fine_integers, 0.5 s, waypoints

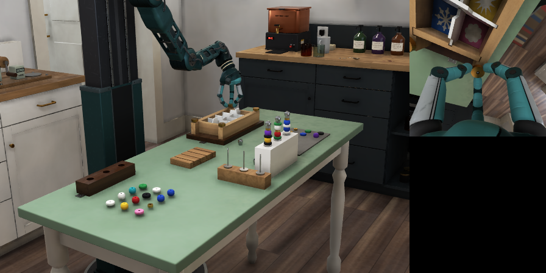R 124 477 82, 0 0 -100, -100 6 1, 24, tips 0 -21 151, 18 10 152, -17 10 151. Base. Camera 1353 -1413 644, -56 77 -30, 81 58 -2
12355,47735,8172,21512,-22859,-69,2435,0,-2111,15142,1791,1034,15167,-1700,982,15109,0,0,0

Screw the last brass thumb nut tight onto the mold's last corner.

12377,47552,8171,30484,-7384,14,2399,0,-2044,15150,1653,912,15145,-1641,905,15116,1,0,1
